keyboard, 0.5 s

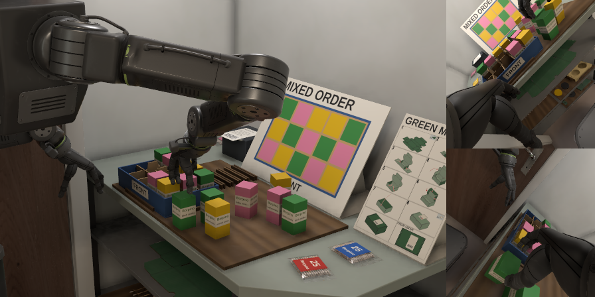R -92 564 1370, 0 100 -1, -51 1 86, 55, tips 13 5 105, 20 73 105, 6 73 105, -8 34 56, -18 33 50. L -352 625 1467, -6 100 -5, -88 -8 -48, 81, tips 13 10 103, 18 -89 104, 3 -90 105, -11 -90 102, -24 -88 86. Base. Camera 678, 0 33 94, 100 0 0

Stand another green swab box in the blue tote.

R> f1 q1
